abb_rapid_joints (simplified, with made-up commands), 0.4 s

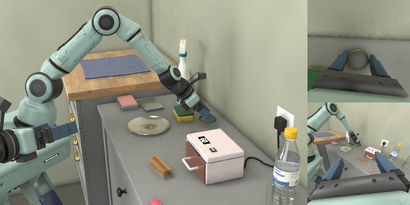R joints 14 17 1 99 60 87 36, 362 -109 267, 0 99 -13, 95 4 29, 94. L joints 25 23 -18 101 59 -5 122, 378 580 40, 46 46 -76, 71 -71 0, 67. Torso joints 283. Camera 1049 -619 670, -57 73 -39, 80 60 -4
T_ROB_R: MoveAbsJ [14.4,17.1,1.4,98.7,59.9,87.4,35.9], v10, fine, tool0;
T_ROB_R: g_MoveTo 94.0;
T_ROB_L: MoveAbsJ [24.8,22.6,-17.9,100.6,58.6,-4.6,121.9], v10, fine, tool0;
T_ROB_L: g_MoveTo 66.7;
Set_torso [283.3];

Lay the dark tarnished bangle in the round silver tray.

T_ROB_R: MoveAbsJ [14.4,17.2,1.4,98.6,59.9,87.4,35.9], v10, fine, tool0;
T_ROB_L: MoveAbsJ [15.7,17.0,-27.1,106.3,63.0,-3.6,118.1], v100, fine, tool0;
T_ROB_L: g_MoveTo 57.2;
